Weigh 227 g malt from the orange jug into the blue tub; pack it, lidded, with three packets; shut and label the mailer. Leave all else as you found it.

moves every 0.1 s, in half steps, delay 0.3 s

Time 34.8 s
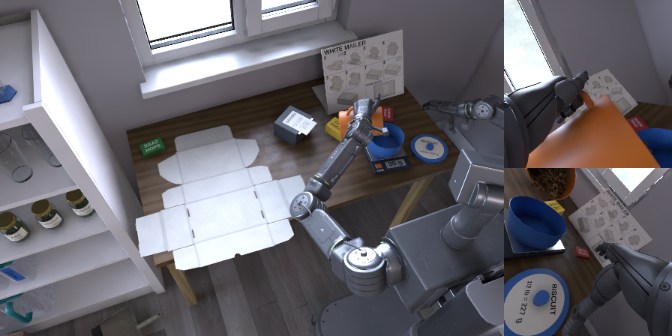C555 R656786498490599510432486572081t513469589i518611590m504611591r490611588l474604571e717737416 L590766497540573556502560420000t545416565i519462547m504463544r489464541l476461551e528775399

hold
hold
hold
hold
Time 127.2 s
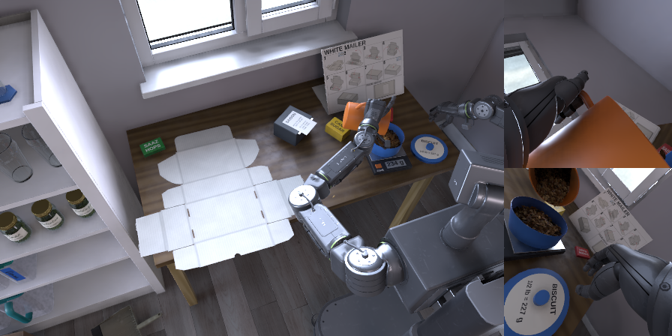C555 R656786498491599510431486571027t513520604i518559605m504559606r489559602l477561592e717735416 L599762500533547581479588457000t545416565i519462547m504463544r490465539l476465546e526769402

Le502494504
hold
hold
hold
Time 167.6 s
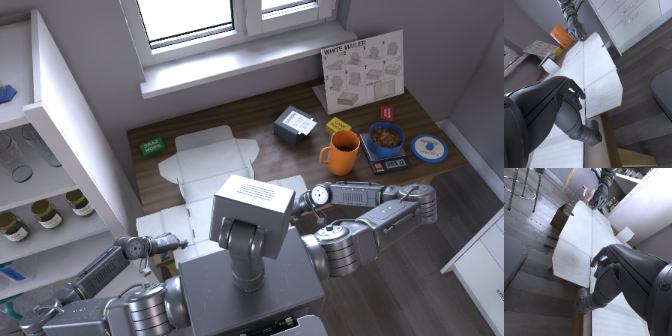C555 R512813410488599500401488497029t513511591i513568592m505537562r492534556l482533550e596734381 L419813382510599507416512448029t513489591i513432591m505464563r491466556l482467550e363745307

hold
L499500498
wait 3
R499510498 L503504501
R497520499 L505510502
R497518499 L505514502
R497510499 L505514502
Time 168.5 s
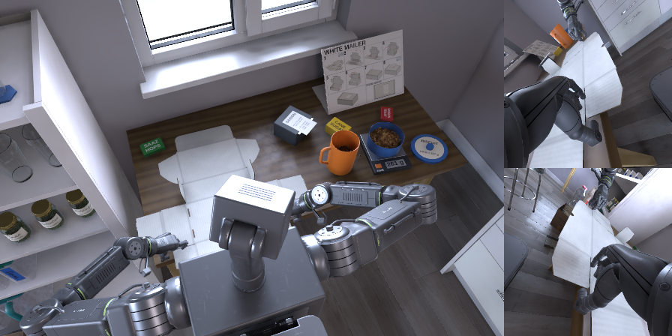C555 R512813410488599500401488497029t513511591i513568592m505537562r492534556l482533550e596734381 L418813382510599507416512448029t513489591i513432591m505464563r491466556l482467550e363745307

R495502498 L504508500
R491500495 L504506500
R487500495 L509506500
R487500495 L512506503
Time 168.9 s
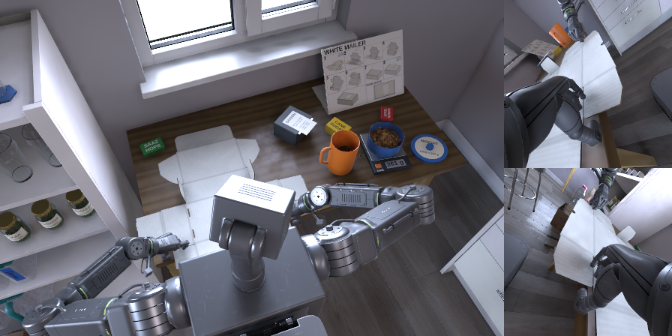C555 R512816410488599500401488497029t513511591i513568592m505537562r492534556l482533550e595736382 L419815382510599507416512448028t513489591i513432591m505464563r491466556l482467550e363746308

R488498497 L516506501
R489496496 L517506503
R492488497 L516506501
R494476496 L514504502t501500500
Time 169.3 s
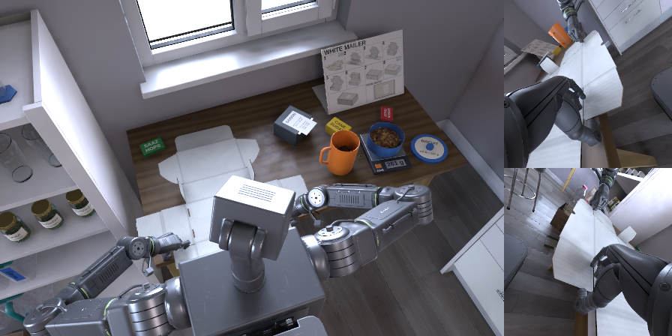C555 R510816409488599500401488497029t513511591i513568592m505537562r492534556l482533550e594737382 L420815383510599507416512448028t513489590i513432591m505464563r491466556l482467550e364746309

R492462497 L513496500
R487450495 L513484500
R472438491t501502499 L514466502t503498499
R458430486501500502500t502503499 L519450502t503497499
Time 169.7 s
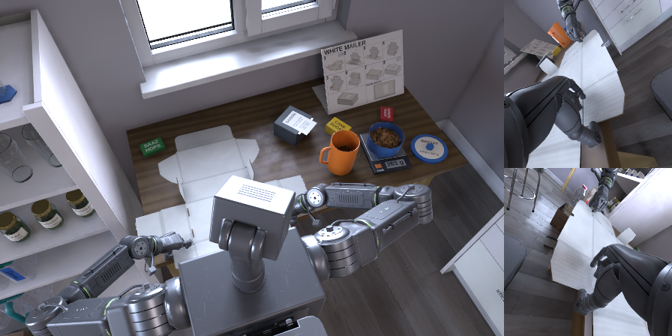C555 R509813409488599500401488497030t512510591i513568592m505537562r492534556l482533550e594737383 L422815383509599507416511448030t512491591i513432591m505464563r491466556l482467550e364747310

R444430480500500513500t502504499 L531436505t503495498
R436440477498500529500t502504499e495498509 L547430511503500497500e497488521
R430454473497500550500 L562432515508500488500t503494497
R429472476497500561500t502503499 L573440519515500475500t503493497
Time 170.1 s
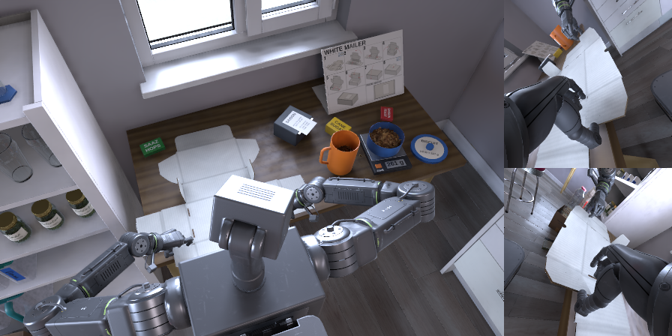C555 R504803408488599500401488497031t512509591i513568592m505537562r492534556l482533550e595734383 L423810384510599507415512448032t512493592i513432591m505464563r491466556l482467550e363746310

R428496478498502554500t501501499 L575452518523500459500
R428520478501502539500 L573466515529500449500t499501500
R437548479501502522500 L571492515527500454500t498503501
R450568483t499499500 L568520519522498468500
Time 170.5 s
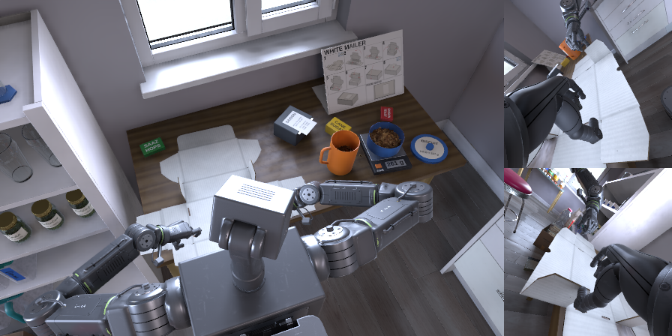C555 R492795403462592498408462497027t514513590i513568592m505537562r492534556l482533550e594735383 L434799387518598512417521449025t515486590i513432591m505464563r491466556l482467550e363745313

R472574491t499498500 L561548518
R489568494 L548568513t500501500
R499546498t499498500 L529574504501500497500
R501518497 L513566500
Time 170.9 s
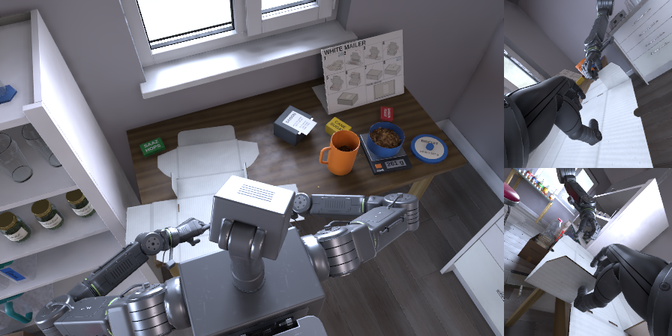C555 R481803401450587499413450498027t514513590i513568592m505537562r492534556l482533550e589748383 L446798391541588525425548454027t513488590i513432591m505464563r491466556l482467550e367752312

R501476497 L503544497
R502436499500500496500t500499500 L499518498
R518402505501500482500t500499500 L499478498
R539386513501498469500 L497442499499500503500
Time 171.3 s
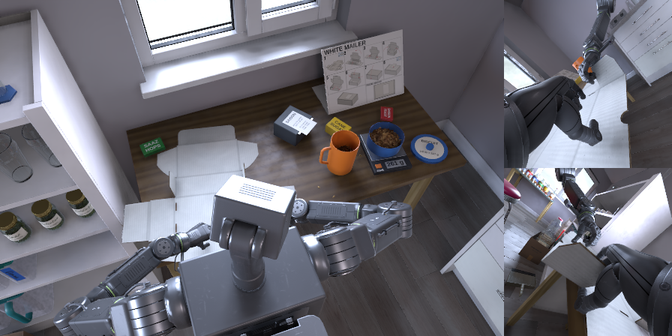C555 R480810400450586499414450498028t513511590i513568592m505537562r492534556l482533550e585755380 L451810392543587526426550455028t513489590i513432591m505464563r491466556l482467550e373762314

R573400528500500458500 L482406495492500512500
R602428543500502453500 L461384487486500526500
R621466561500502458500 L425396482477500537500
R629496573500502467500 L392426482476498542500
